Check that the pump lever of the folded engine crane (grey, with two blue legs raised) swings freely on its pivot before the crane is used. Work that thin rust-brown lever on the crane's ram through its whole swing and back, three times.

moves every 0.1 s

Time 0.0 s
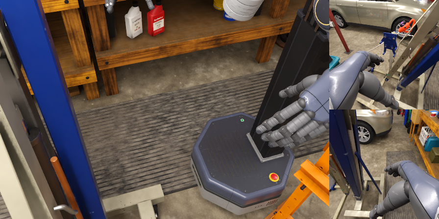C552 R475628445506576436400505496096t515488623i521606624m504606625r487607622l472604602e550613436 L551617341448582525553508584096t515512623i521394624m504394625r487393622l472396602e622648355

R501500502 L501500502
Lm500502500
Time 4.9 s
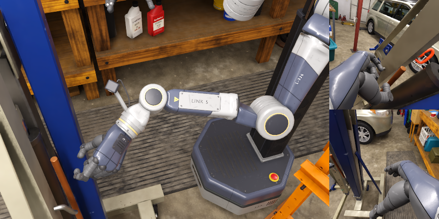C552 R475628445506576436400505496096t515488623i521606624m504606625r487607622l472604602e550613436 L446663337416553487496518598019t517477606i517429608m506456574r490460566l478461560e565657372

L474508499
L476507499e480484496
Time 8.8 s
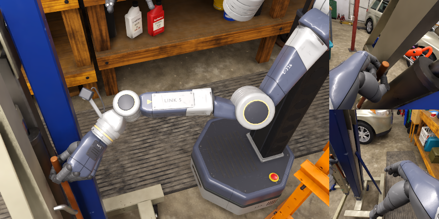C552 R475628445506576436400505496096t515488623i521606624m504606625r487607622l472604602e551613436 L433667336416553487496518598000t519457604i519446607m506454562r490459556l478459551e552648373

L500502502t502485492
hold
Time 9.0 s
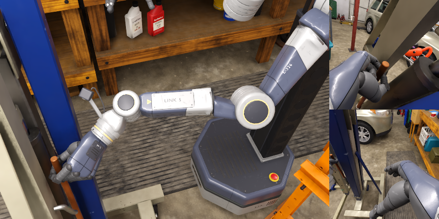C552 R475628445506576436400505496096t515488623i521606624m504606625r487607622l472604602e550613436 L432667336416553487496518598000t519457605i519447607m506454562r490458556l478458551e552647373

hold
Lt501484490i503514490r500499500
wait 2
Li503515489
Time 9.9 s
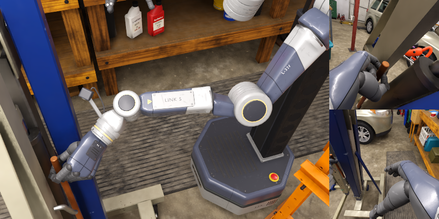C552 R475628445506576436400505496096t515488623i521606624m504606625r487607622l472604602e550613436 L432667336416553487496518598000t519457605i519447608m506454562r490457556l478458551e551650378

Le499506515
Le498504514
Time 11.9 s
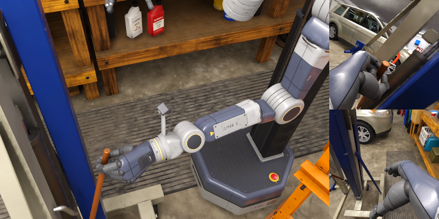C552 R474628445506576436400505496096t515488623i521606624m504606625r487607622l472604602e551613436 L459671345406529516527537589000t519455607i519446609m506455562r490457556l478458551e585672395

L533517512498500513500
L529516511500493514500
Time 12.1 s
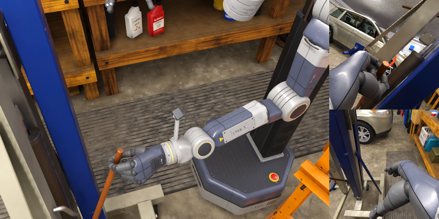C552 R475628445506576436400505496096t515488623i521606624m504606625r487607622l472604602e551613436 L464673347404523517525540588000t519455607i519446609m506455562r490457556l478458551e589673400

L525515509503488514500
L522515507505486514500
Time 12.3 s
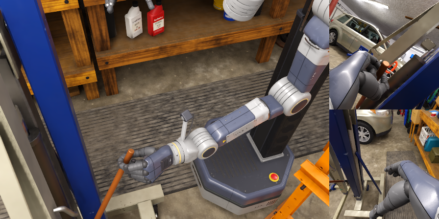C552 R474628445506576436400505496096t515488623i521606624m504606625r487607622l472604602e550613436 L471676348401510509512541590000t518455607i519446609m506454563r490457556l478458551e591674405

L522515506505486513500
L522516505506486513500
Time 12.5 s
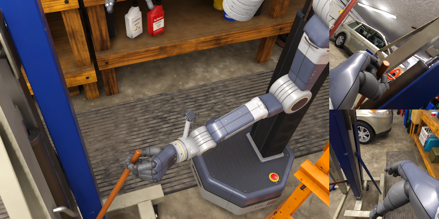C552 R474628445506576436400505496096t515488623i521606624m504606625r487607622l472604602e550613436 L474678349400500499499539592000t518456607i519446609m506454563r490457556l478458551e592674407

L520516505506487513500t502482487
L516514504505490510500e496500497
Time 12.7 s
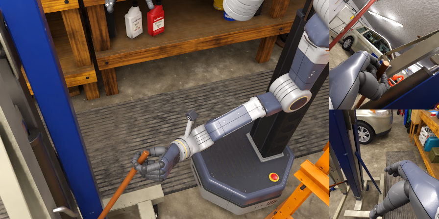C552 R474628445506576436400505496096t515488623i521606624m504606625r487607622l472604602e550613436 L478680350401490489487534593000t518456607i519447609m506454563r490457556l478458551e592674407

L512511503504493506500
L505505501i504518486
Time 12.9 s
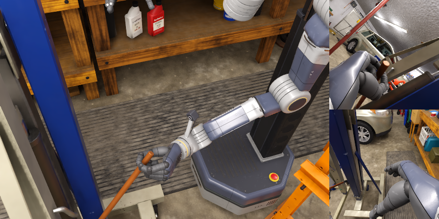C552 R475628445506576436400505496096t515488623i521606624m504606625r487607622l472604602e550613436 L480682350402486484480531593000t518455607i519447609m506454563r490457556l478458551e591674407

L498499500502498498500
L486491497503499492500
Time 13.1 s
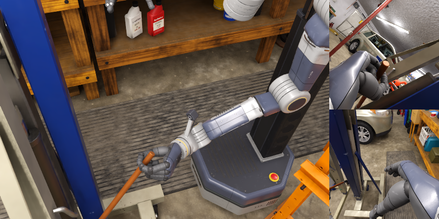C552 R475628445506576436400505496096t515488623i521606624m504606625r487607622l472604602e550613436 L480682350402487483479530593000t518456607i519447609m506455562r490457556l478458551e591674407

L474482494504500488500
L462476491504500485500
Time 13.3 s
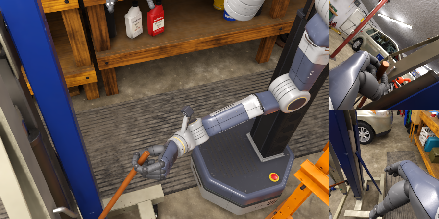C552 R475627445506576436400505496096t515488623i521606624m504606625r487607622l472604602e550613436 L476679348402496482482529594000t518456607i519447609m506455561r490457556l478458551e590674407

L455475489505500483500
L455477490505500483500
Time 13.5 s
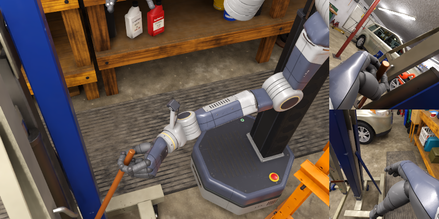C552 R475627445506576436400505496096t515488623i521606624m504606625r487607622l472604602e550613436 L467674345402509482485527595000t518456607i519447609m506455561r490457556l478458551e583673408

L457482491504501483500
L458485491504501484500
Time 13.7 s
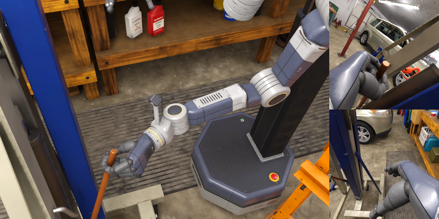C552 R474628445506576436400505496096t515488623i521606624m504606625r487607622l472604602e550613436 L458671342404522482488525596000t518456607i519447609m506455561r490457556l478458551e573670410

L457488491505501484500
L456491491505501484500
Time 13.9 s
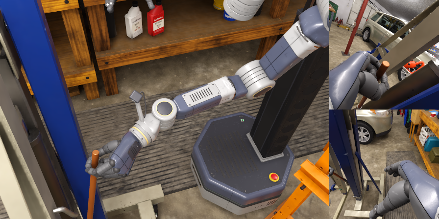C552 R475628445506576436400505496096t515488623i521606624m504606625r487607622l472604602e550613436 L449669340407533484491523597000t518456607i519447609m506455561r490457556l478458551e561664414

L456494492504501484500
L459497493504500485500
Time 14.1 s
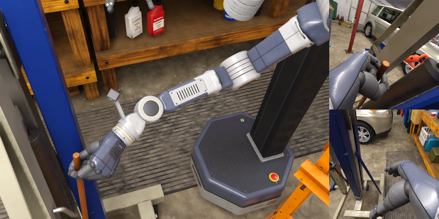C552 R475628445506576436400505496096t515488623i521606624m504606625r487607622l472604602e550613436 L440668337412545485494520598000t518456607i519447609m506455561r490457556l478458551e550656414

L469499496503500489500
L482500499501501494500
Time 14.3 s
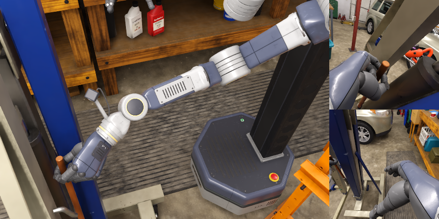C552 R475628445506576436400505496096t515488623i521606624m504606625r487607622l472604602e550613436 L434668335416552486495518598000t518456607i519447609m506454561r490457556l478458551e543649411

L496500502500501499500
L507500505499500503500
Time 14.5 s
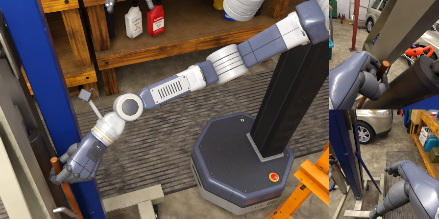C552 R475628445506576436400505496096t515488623i521606624m504606625r487607622l472604602e550613436 L433668335416553487496518598000t518456607i519447609m506454562r490457556l478458551e541648410

L522501508497500508500
L536502511496500513500
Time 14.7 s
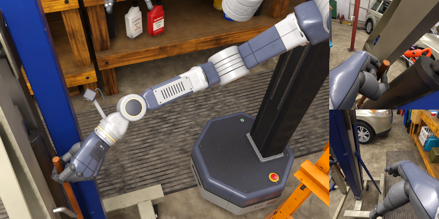C552 R474628445506576436400505496096t515488623i521606624m504606625r487607622l472604602e550613436 L435668336414549486495519598000t518455607i519447609m506455563r490457556l478458551e545652413

L546505513495499516500
L549507514495499516500
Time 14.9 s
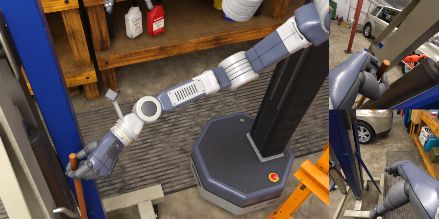C552 R474628445506576436400505496096t515488623i521606624m504606625r487607622l472604602e551613436 L444668339409538484493522597000t518455607i519447609m506455563r490457556l478458551e555660415

L547510513496500516500e559533481
L543513512496500516500e558526472
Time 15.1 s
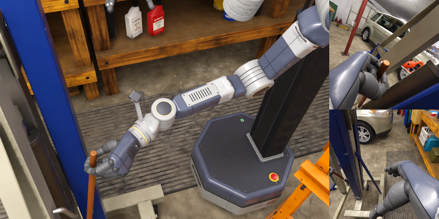C552 R475628445506576436400505496096t515488623i521606624m504606625r487607622l472604602e551613436 L453669341405527483490524596000t518456607i519447609m506455563r490457556l478458551e568667412

L544516512496500517500
L546520513495500518500
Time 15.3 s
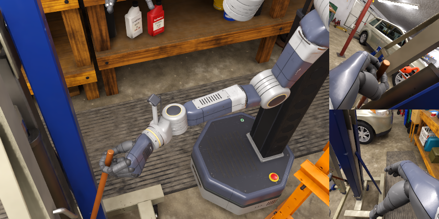C552 R474628445506576436400505496096t515488623i521606624m504606625r487607622l472604602e551613436 L461672343403515483487526596000t518456607i519447609m506455563r490457556l478458551e579671408

L546524513495500518500
L543525512496500517500
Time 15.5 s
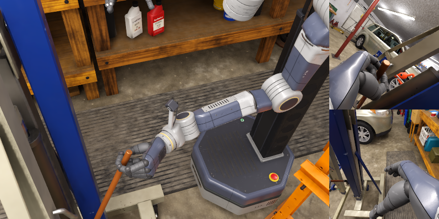C552 R474628445506576436400505496096t515488623i521606624m504606625r487607622l472604602e551613436 L470676346402502482483528594000t518456607i519447609m506455563r490457556l478458551e587673406

L536524511496500515500
L526519509497501511500
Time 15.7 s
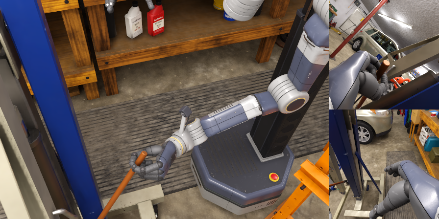C552 R475628445506576436400505496096t515488623i521606624m504606625r487607622l472604602e551613436 L476679348402493482481529594000t518456607i519447609m506455563r490457556l478458551e591674406

L517512506499501507500
L510507504
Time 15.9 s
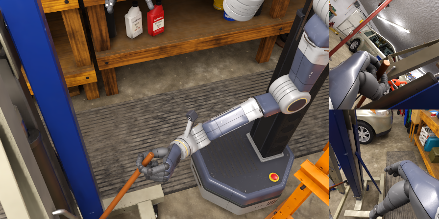C552 R474628445506576436400505496096t515488623i521606624m504606625r487607622l472604602e551613436 L480682349403485483479529593000t518456607i519447609m506455563r490457556l478458551e591674406

hold
hold
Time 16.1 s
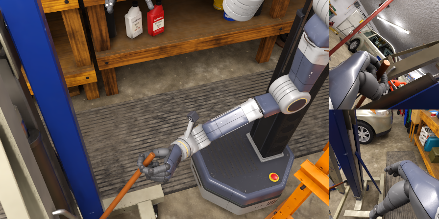C552 R474628445506576436400505496096t515488623i521606624m504606625r487607622l472604602e550613436 L480682349403484483479529593000t518455607i519447609m506455563r490457556l478458551e591674406

hold
L502500502500499499500
L496496501501499496500
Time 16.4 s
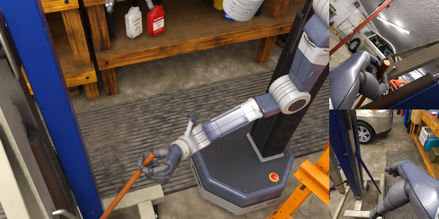C552 R474628445506576436400505496096t515488623i521606624m504606625r487607622l472604602e550613436 L480682349403485483479529593000t518456607i519447609m506455562r490457556l478458551e591674406

L486488498502500492500
L473479495503500488500t502483487i503517487
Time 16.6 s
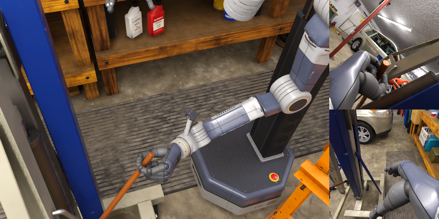C552 R475628445506576436400505496096t515488623i521606624m504606625r487607622l472604602e550613436 L478681348402491482481528594000t518456607i519447609m506455561r490457556l478458551e591674406

L461474491504500484500t503481486i504518486
L456474490505500482500
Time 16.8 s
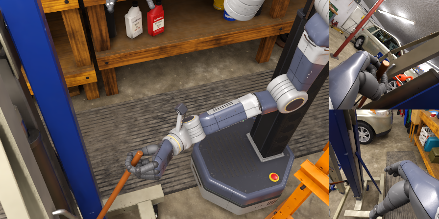C552 R475627445506576436400505496096t515488623i521606624m504606625r487607622l472604602e550613436 L473678346402499482482528595000t519456607i519447609m506455561r490457556l478458551e587673406

L456478490505500483500
L458482491504501484500
